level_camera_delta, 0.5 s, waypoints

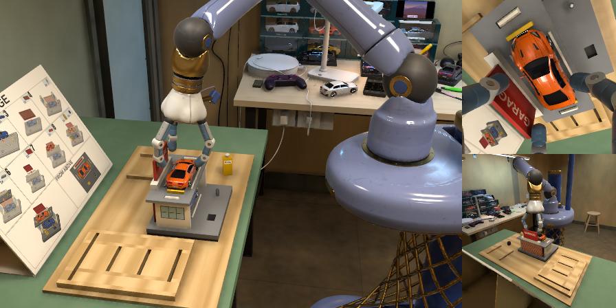R -109 534 953, -16 99 -4, 34 2 -94, 71, tips 0 -43 146, 38 22 147, -38 21 146. Base. Camera 684, 0 49 87, 100 0 0

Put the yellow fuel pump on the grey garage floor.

R520488525510483496474t500515500i487493500m512493500 B500500500
